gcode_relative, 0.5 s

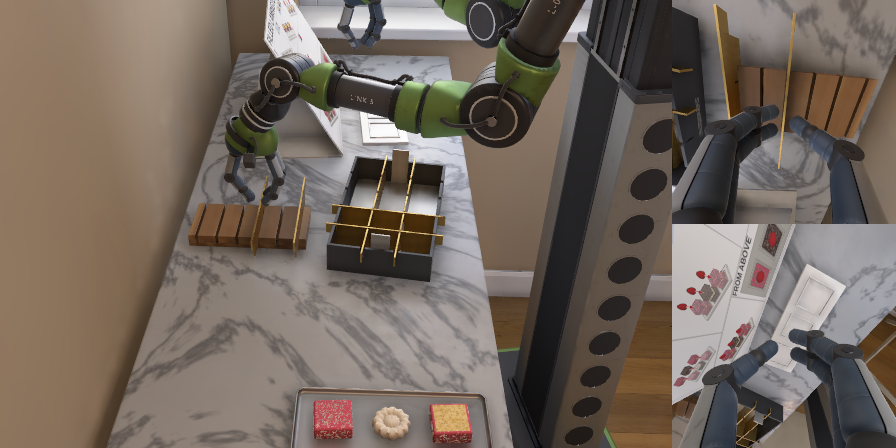R 278 -457 1021, 0 0 -100, -91 -42 0, 12, tips 0 -15 145, 12 14 146, -12 14 146. L 527 -21 934, -4 1 -100, 98 -19 -4, 12, tips 0 15 146, 12 -14 147, -12 -14 146. Base. Camera 535 1150 1725, -10 -80 -59, -99 13 0

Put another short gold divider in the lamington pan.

T1 G91 G1 X0.0 Y0.0 Z0.0 A0.0 B0.0 C0.0 S11.6
T2 G91 G1 X-0.9 Y-0.4 Z-22.4 A0.0 B0.0 C0.0 S10.0
T2 M100 (thumb) 0.0 -2.0 0.0
T2 M100 (index) 0.0 1.5 0.0
T2 M100 (middle) 0.0 1.4 0.1
